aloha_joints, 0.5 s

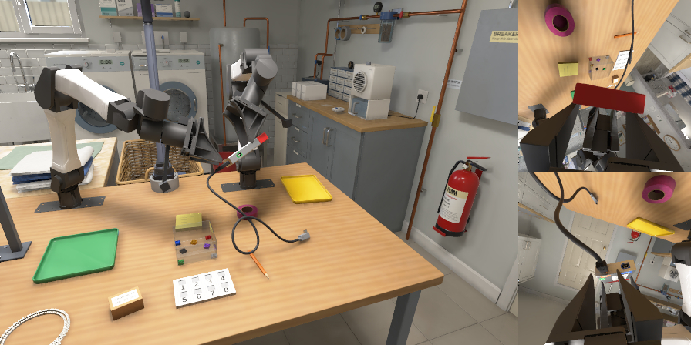R joints 51 11 100 -1 56 -41, 334 156 219, 5 96 -29, -88 -10 -47, 39. L joints -1 -31 105 75 58 -85, 286 252 250, 46 -52 -72, 87 8 49, 75. Camera 1089 74 523, -88 23 -41, 25 97 1
[-0.020, -0.549, 1.834, 1.301, 1.014, -1.491, 1.00, 0.896, 0.196, 1.746, -0.016, 0.977, -0.722, 0.52]

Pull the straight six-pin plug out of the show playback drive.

[-0.020, -0.549, 1.834, 1.301, 1.014, -1.491, 0.91, 0.904, 0.262, 1.753, -0.115, 0.973, -0.708, 0.52]
